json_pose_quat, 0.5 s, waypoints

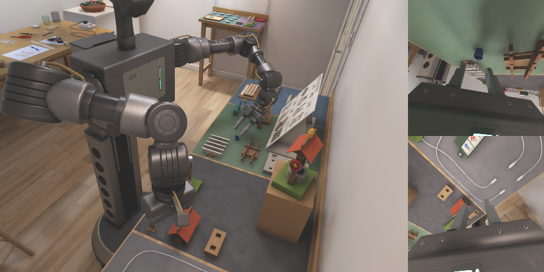R 551 -380 251, 0 0 -100, -34 -94 0, 37. L 395 339 57, -30 -60 -75, 89 -45 0, 44. Base. Camera 809 -685 823, -41 69 -60, 83 55 6
{"right": {"position": [0.551, -0.380, 0.251], "rotation": [0.002, 0.985, -0.173, 0.001], "gripper": 0.037}, "left": {"position": [0.395, 0.339, 0.057], "rotation": [0.187, 0.795, 0.491, -0.304], "gripper": 0.044}, "base": [0.000, 0.000, 0.000]}

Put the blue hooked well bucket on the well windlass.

{"left": {"position": [0.395, 0.339, 0.019], "rotation": [0.187, 0.795, 0.491, -0.303]}}
